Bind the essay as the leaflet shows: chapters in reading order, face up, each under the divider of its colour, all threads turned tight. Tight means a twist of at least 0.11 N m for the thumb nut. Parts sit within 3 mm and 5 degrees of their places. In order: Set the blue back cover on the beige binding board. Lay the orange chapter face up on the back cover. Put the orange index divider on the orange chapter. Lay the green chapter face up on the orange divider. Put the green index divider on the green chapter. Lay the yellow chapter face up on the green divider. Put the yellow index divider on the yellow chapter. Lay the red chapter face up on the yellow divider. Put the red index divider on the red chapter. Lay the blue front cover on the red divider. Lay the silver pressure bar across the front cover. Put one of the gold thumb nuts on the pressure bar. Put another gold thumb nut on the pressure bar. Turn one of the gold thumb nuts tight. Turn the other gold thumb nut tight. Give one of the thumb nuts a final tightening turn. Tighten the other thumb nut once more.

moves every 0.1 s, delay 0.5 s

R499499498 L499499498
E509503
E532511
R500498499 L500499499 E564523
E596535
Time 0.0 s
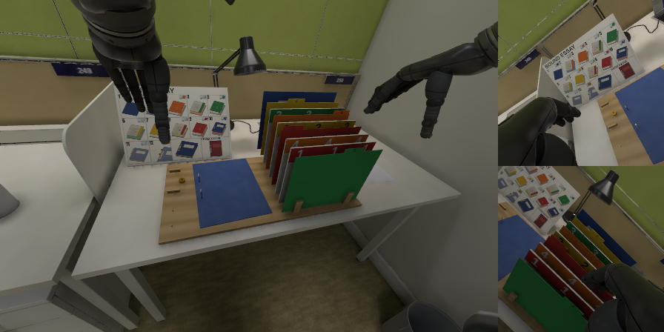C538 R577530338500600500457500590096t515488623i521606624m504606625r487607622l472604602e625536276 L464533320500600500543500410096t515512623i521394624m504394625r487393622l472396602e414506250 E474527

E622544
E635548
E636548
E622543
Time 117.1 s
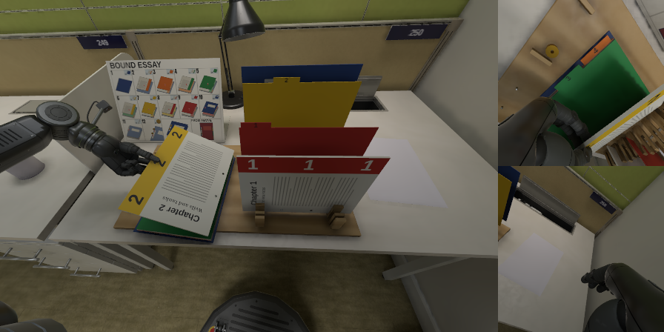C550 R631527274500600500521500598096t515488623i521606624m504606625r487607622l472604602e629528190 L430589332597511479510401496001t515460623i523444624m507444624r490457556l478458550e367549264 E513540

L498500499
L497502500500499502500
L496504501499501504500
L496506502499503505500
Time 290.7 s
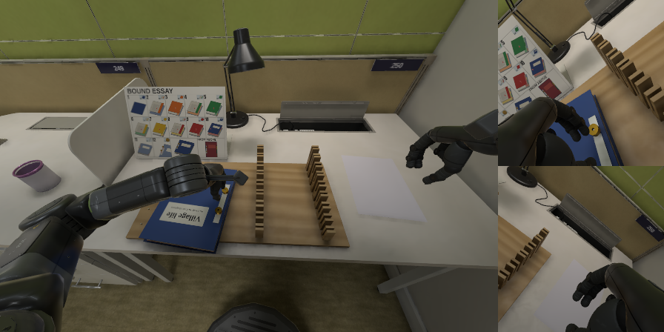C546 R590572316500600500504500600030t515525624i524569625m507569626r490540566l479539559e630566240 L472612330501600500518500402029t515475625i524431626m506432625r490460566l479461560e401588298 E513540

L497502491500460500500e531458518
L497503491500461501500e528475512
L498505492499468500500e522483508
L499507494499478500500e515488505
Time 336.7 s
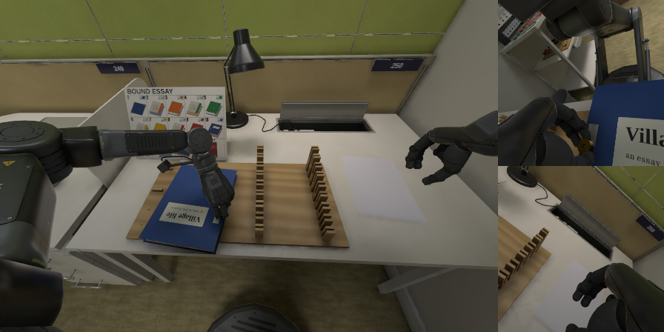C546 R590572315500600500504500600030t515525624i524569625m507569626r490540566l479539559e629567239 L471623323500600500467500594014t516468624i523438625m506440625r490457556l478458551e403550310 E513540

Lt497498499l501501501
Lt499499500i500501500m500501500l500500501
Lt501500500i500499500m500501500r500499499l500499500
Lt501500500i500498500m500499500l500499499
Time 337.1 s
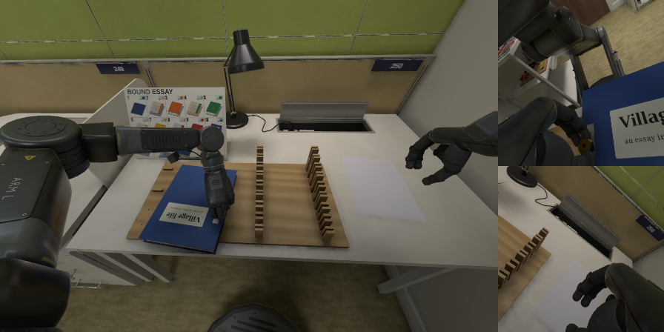C546 R590573316500600500504500600030t515525624i524569625m507569626r490540566l479539559e630567239 L471623323500600500477500597014t516468624i524438625m506439625r490457556l478458551e407550312 E513540

Lt501501500i500498500
Lt500502500i500497500m500498500
Lt500504500i500496500m500497500
Lt500503500m500497500
Lr500501501l500501501
Lt500501500r500500503l500501503
Lt499501500m500499500r500502506l501502505
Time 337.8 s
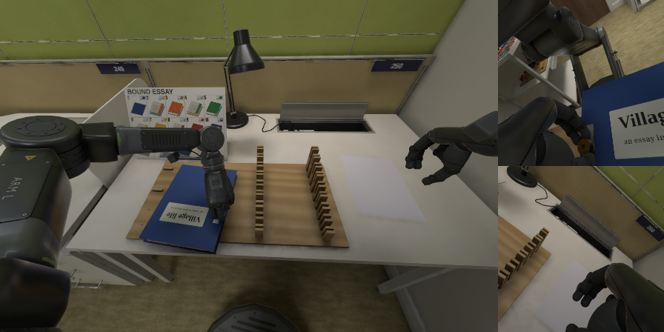C546 R590573316500600500504500600030t515525624i524569625m507569626r490540566l479539559e630567240 L471623323500600500476500597020t516471624i524436625m506436625r490457556l478458551e407550312 E513540

Lr500501503l501501503
Lr500503504l501502503
Lr500502504l501501504
hold
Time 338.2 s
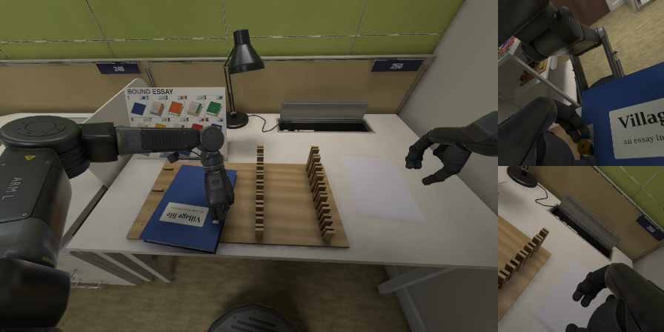C546 R590573316500600500504500600030t515525624i524569625m507569626r490540566l479539559e630567240 L471623323500600500476500597025t516473624i524433625m506434625r490458557l478459552e407550312 E513540

Lr500500502l500500502
Lr500499501l500500501
Lr500499501
L500499499
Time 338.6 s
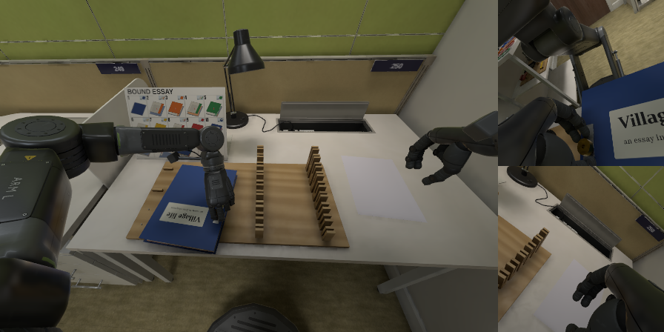C546 R590573316500600500504500600030t515525624i524569625m507569626r490540566l479539559e630567240 L471623323500600500476500597026t515474624i524433625m506433625r490460563l479461557e407550312 E513540

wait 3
L499499499500489500500i500499500m500499500
L499499499500476500500
L499499499500465500500e474498485
L499499499500458500500
L499499499500455500500
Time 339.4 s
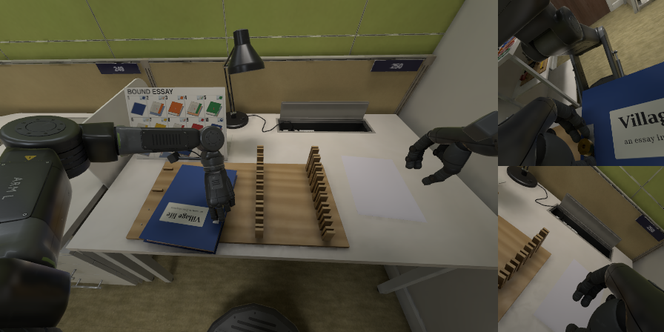C546 R590573316500600500504500600030t515525624i524569625m507569626r490540566l479539559e630567240 L471623323500600500475500597026t515474624i524433625m506433625r490460566l479461560e407550312 E513540

L499499499501455499500e469495475
L500499499501455499500
L500499499500455500500t500498500i500501500m500502500
L500499499500461500500i499500500m500501500
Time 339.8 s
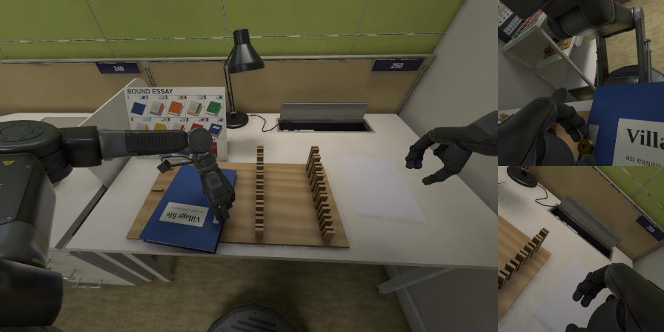C546 R590572315500600500504500600030t515525624i524569625m507569626r490540566l479539559e630567240 L471623322499600500428499570027t515474624i524432625m506432625r490460566l479461560e397549305 E513540

L500498499500467499500t501490498i499504500m500504499r500500498l500500499e489489487
L500498499500470499500t500497500i500503500m500504500r500500501l501500500e491493489
L500499499500473500500t499497500i501504500r500500501l500500501e492504491
L500499499500476500500t499503501i501504501m500503501r500500501l500500501
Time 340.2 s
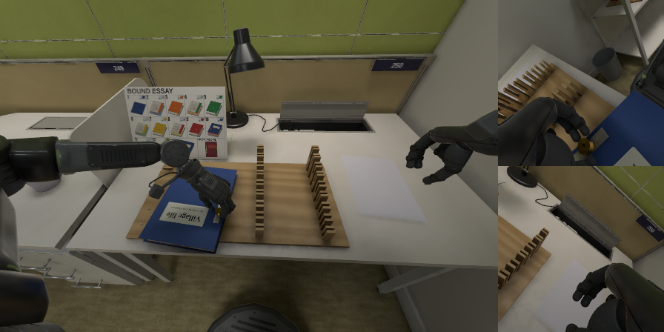C546 R590572316500600500504500600030t515525624i524569625m507569626r490540566l479539559e630567240 L471623322499600500401499511025t515473624i524432625m506433625r490460566l479461560e385547295 E513540

L500499499500485500500i500504500m500504500
Li500505500m500499500
Li500506500
Lt501490497i499505498m500505498r500500499l500500499
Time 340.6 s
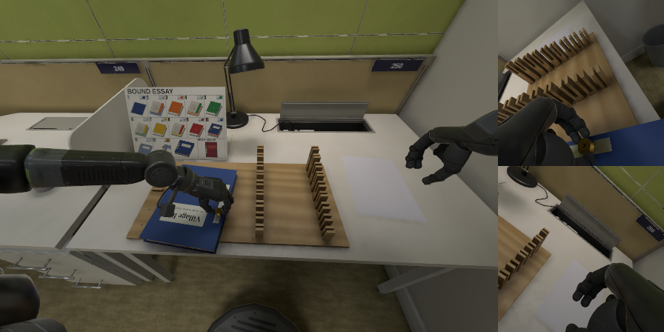C546 R590572316500600500504500600030t515525624i524569625m507569626r490540566l479539559e630567240 L471623322500600500405500469018t515469624i524436625m506437625r490460566l479461560e381545291 E513540

Lt502480494i498508496m500510496r500500497l501500497
Lt503474491i497511495m500513495
L499499500500502500500t502483495i498509497m500508497r500500497l501500497
L499499500500512500500t502483494m500509497r500500497l501500497
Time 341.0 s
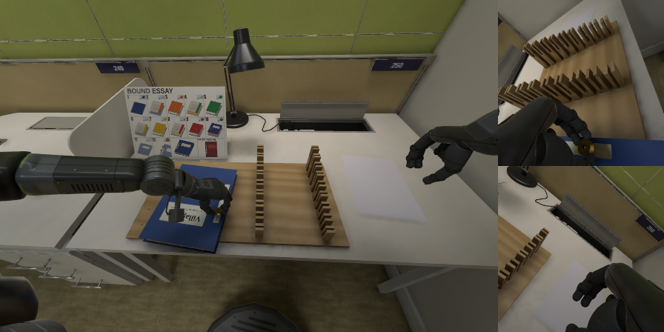C546 R590572316500600500504500600030t515525624i524569625m507569626r490540566l479539559e630567240 L471623322500600500408500461018t515472625i524440626m506437625r490460566l479461560e380546290 E513540

L500499500500522500500i498510496r500500497
L500500500500529500500i498511496r500500497l500500498e504509506
L500500499500533500500t499482494r500500497l500500498e506519508
L499499498500536500500t497479493i498512496m499509496l500500498e508522510
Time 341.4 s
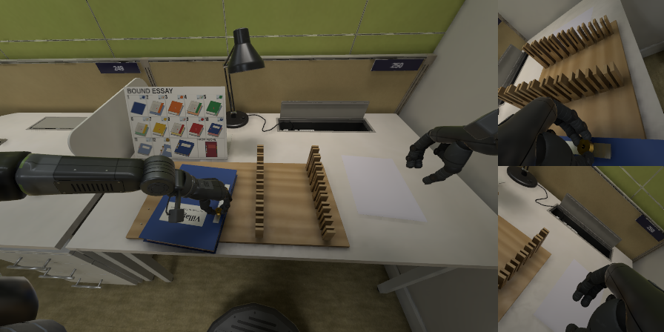C546 R590572316500600500504500600030t515525624i524569625m507569626r490540566l479539559e630567240 L471623322500600500407500462012t515467624i524440625m506439625r490460563l479461557e380546290 E513540

L499499498500542500500t496477491i498514495m499510495r500499498l500499498
L499499499500549500500t496474489i498515494m500511494
L500499499500552500500t495475489r499499499l500499499
L500499500500552499500t494476490m500512494r499499499l500499499e535503528
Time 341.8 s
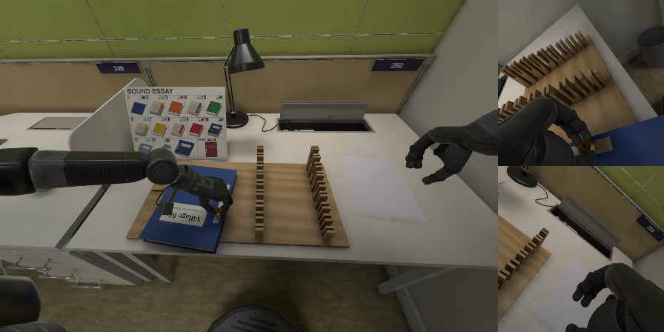C546 R590572316500600500504500600030t515525624i524569625m507569626r490540566l479539559e630567240 L471623323499600500400499500012t520467624i523440625m506441625r490460559l479461554e382550292 E513540

L500499500500543500500t492477490i497512495
L500498500501531500500
L500498500501517500500t489477490r500499499l500499499
hold
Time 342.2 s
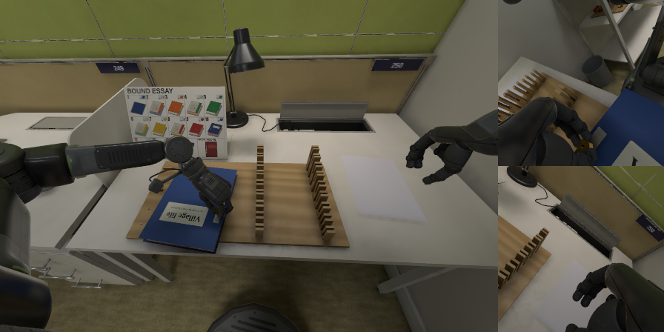C546 R590572316500600500504500600030t515525624i524569625m507569626r490540566l479539559e630567240 L471623322499600500422500563009t521465623i524442625m506440624r490459558l479460552e391555301 E513540

L499499499500497500500
Lt487477490r500499499
L500499499
Lt486477489r500499500
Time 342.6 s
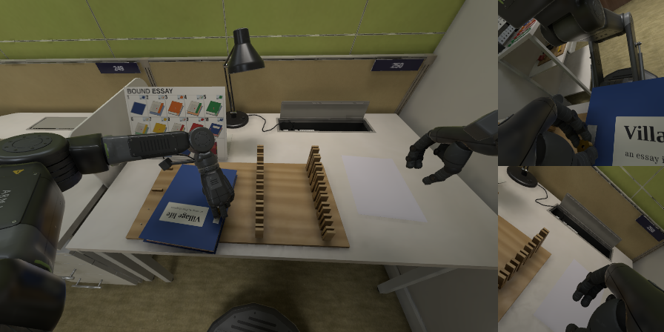C546 R590572315500600500504500600030t515525624i524569625m507569626r490540566l479539559e630567240 L471623322500600499459501591008t523465623i523442625m505441624r490459557l478459551e401556308 E513540

hold
Lt492487495i499506498m501507497
Lt499499500i500501500m500501500
Lt500501500i500499500m500499500
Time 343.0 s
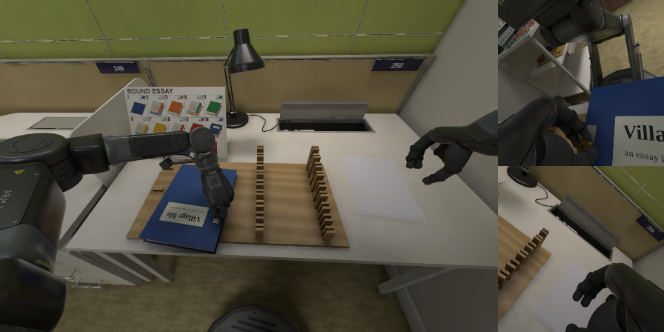C546 R590572315500600500504500600030t515525624i524569625m507569626r490540566l479539559e630567240 L471623322500600499456501590009t522465623i523442625m505441624r490457556l478458551e400556308 E513540

Lt499501500i500499500m500498500
Lt499501500i500498500m500497500
Lt499502500i500497500m500497500
Lt496505500i500494500m500494500r500501502l500501501
Lt493506500m501495500r500503504l501502505
Lt493505500i500496500r500501505l500502504
Lt496502501m501499501r500501503l501501506
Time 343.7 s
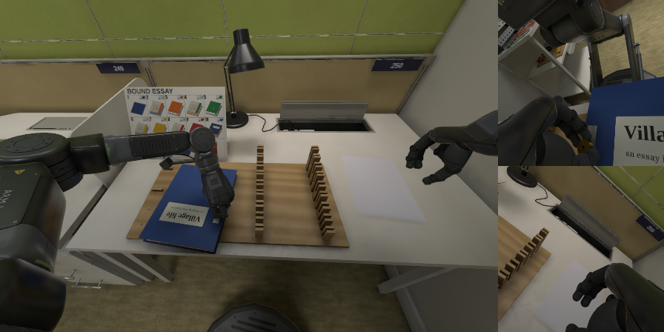C546 R590572316500600500504500600030t515525624i524569625m507569626r490540566l479539559e630567240 L471623322500600499456501590013t523468624i524440625m505439624r490457556l478458551e400556308 E513540

Lr500500502
Lr500500502l501501504
Lr500500502l500500502
Lr500500502
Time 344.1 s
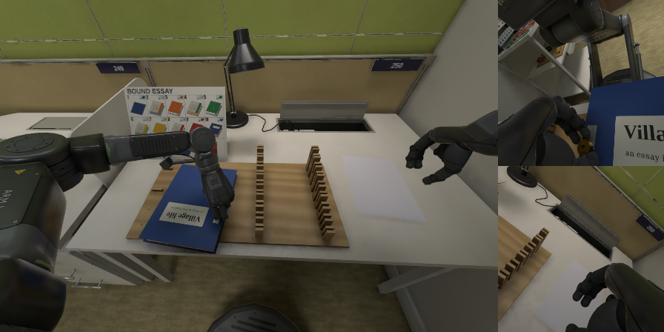C546 R590572316500600500504500600030t515525624i524569625m507569626r490540566l479539559e630567240 L471623322500600499456501590024t518473624i524434625m505433625r490459559l478460554e400556308 E513540

Lr500500502l500500501
L499496499t499501500i500499501m500499500r500500502
L499490499r500500502
L500486500500497500500i500499500
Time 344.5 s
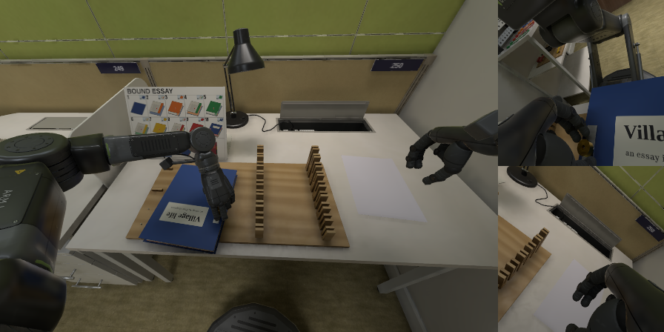C546 R590572315500600500504500600030t515525624i524569625m507569626r490540566l479539559e630567240 L471623322500600499456501590026t516474625i524433625m506433625r490459563l478461559e400556308 E513540

L500488502500492500500
L501492505500483500500
L501494509500473500500e485496490
L501496511500465500500e482495487
L502497513500459500500e478496483
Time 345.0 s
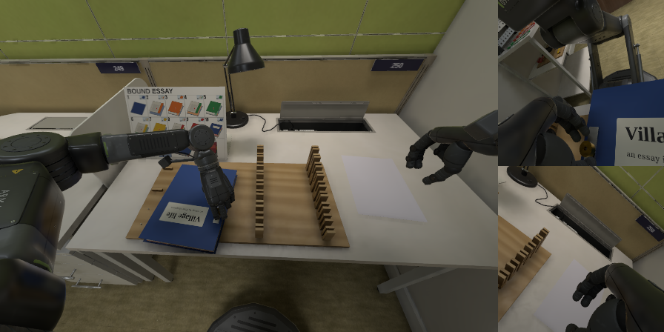C546 R590572315500600500504500600030t515525624i524569625m507569626r490540566l479539559e630567240 L471620322500600499455501589028t515475625i524432626m506432626r490459566l479461560e400555307 E513540

L502499513501458500500e478497482
L502499513501458500500e482496484
L503498514500458500500e485493486
L503498513500459499500e488491488
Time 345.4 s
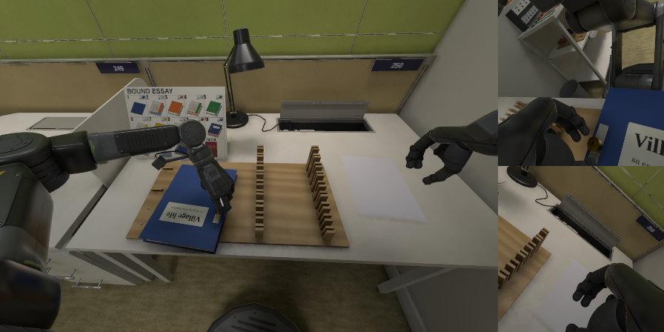C546 R590572315500600500504500600030t515525624i524569625m507569626r490540566l479539559e630567240 L472617327500600499421500561028t515475625i524432625m506432626r490459566l479461560e394553303 E513540

L502499512501460499500
L502499511501463500500
L502499511500465500500
L503499511500465500500e502504502
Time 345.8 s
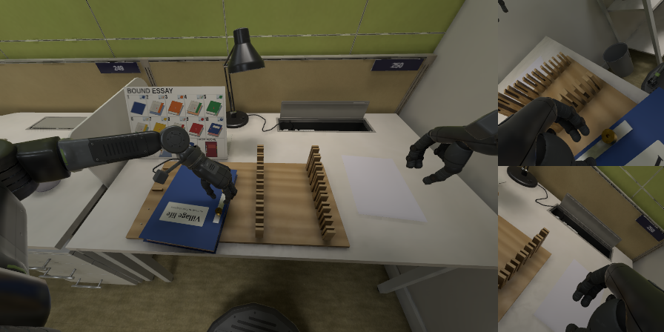C546 R590572316500600500504500600030t515525624i524569625m507569626r490540566l479539559e630567240 L473617332500600499401500510028t515475625i524432625m506432626r490459566l479461560e386551297 E513540

L503500511500464500500
L502502509501470500500
L501504507501479500500
L500503503500489500500
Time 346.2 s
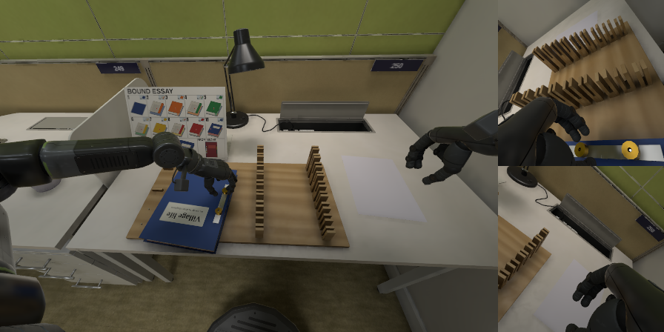C546 R590572316500600500504500600030t515525624i524569625m507569626r490540566l479539559e630567240 L474617338500600500410500456028t515475625i524432625m506432626r490459566l479461560e384548295 E513540

L500501501500496500500
hold
hold
hold
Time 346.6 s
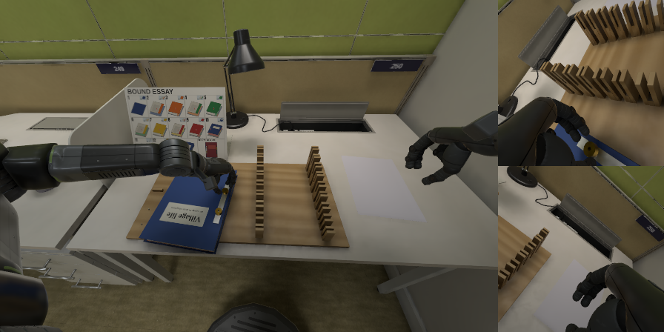C546 R590573316500600500504500600030t515525624i524569625m507569626r490540566l479539559e630567240 L475619342500600500436500423028t515475625i524432625m506432626r490459566l479461560e386552297 E513540

hold
L499501499
L499504498t500499500
L499506498
L500506499
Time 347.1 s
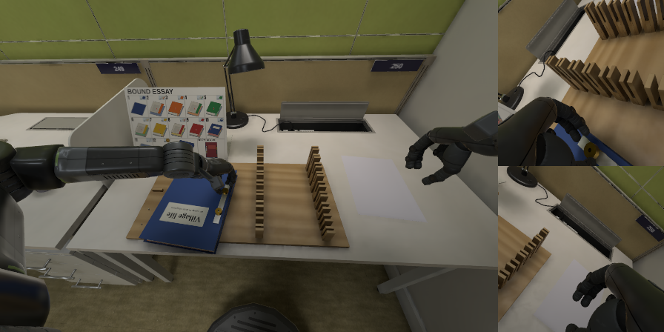C546 R590572316500600500504500600030t515525624i524569625m507569626r490540566l479539559e630567240 L475619342500600500439500421028t515475625i524432625m506432626r490459566l479461560e387552298 E513540

L500505500
L500504499
L500502499
hold
hold
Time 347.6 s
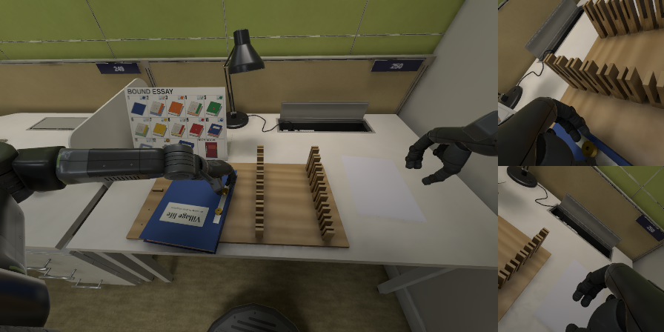C546 R590572316500600500504500600030t515525624i524569625m507569626r490540566l479539559e630567240 L475621342500600500439500421027t515474625i524432625m506432626r490459566l479461560e387553298 E513540

Lt500496500i500502500m500503500
Lt500494500i500505500m500505500
L499499499t500494500m500505500
Lt500499500i500505500m500505500
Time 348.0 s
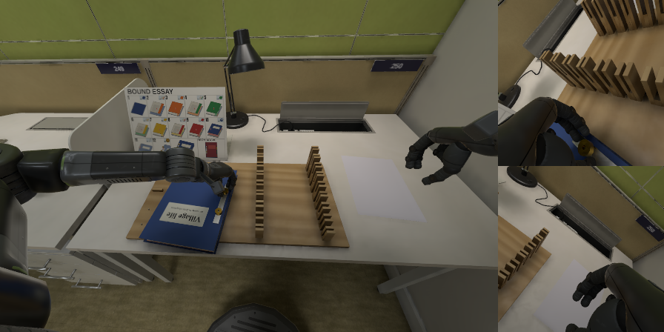C546 R590572316500600500504500600030t515525624i524569625m507569626r490540566l479539559e630567240 L475623342500600500439500421027t515474625i524432625m506432626r490459566l479461560e387554298 E513540

Lt500500499i500505500m500505500
Li500505500m500505500
Li500505500m500500499
Lt500494499i499502499m500503498
Lt501482495i498506497m500508496r500500498l500500498
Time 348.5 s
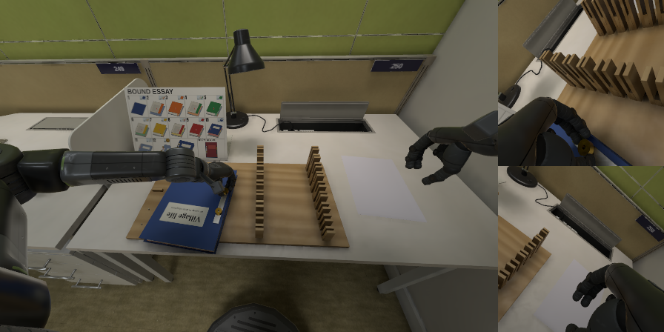C546 R590572316500600500504500600030t515525624i524569625m507569626r490540566l479539559e630567240 L475623342500600500439500421018t515470625i524438625m506438626r490459566l479461560e387554298 E513540

Lt502477493i498509497m500511496r500500497l501500497
Lt502479493i499509497
Lr500500497l501499497
Li498509496m499511495r500500497
Lt501480493l500500498
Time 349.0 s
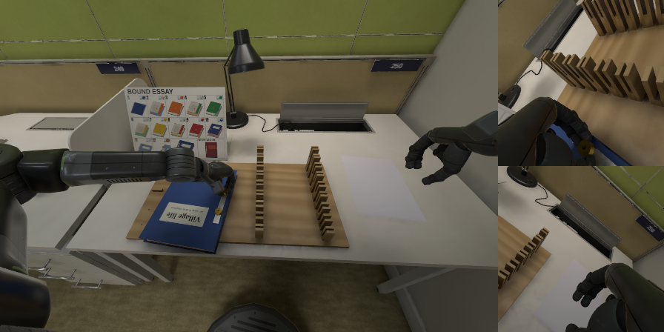C546 R590572316500600500504500600030t515525624i524569625m507569626r490540566l479539559e630567240 L475623342500600500439500421015t515470624i524441625m506440625r490459566l479461560e387554298 E513540

Li498509497r500500497l500500498
L500499499500501500500
L500499499500508500500r500499497l500499498
L500499499500516500500
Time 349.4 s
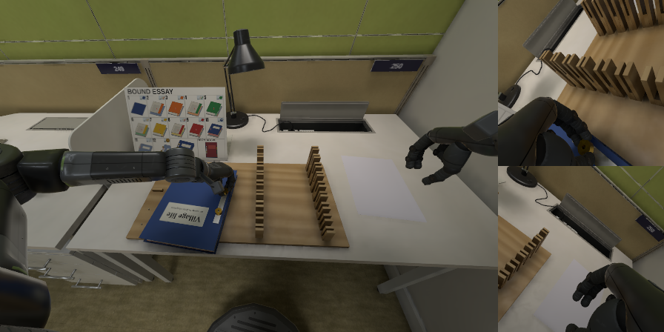C546 R590572316500600500504500600030t515525624i524569625m507569626r490540566l479539559e630567240 L475623342500600500439500421013t516469624i524441625m506440625r490459562l479460556e387554298 E513540

L499499499500519500500
L499499499500518500500t499480493m500509496r499499499l500499498
L500499499500517500500t498479492i498511496m500510496r499499499
L500499499500516500500t497476491i498513495m500510495e502494502
L500499499500516500500t497473489i498514494m500511494r500499499
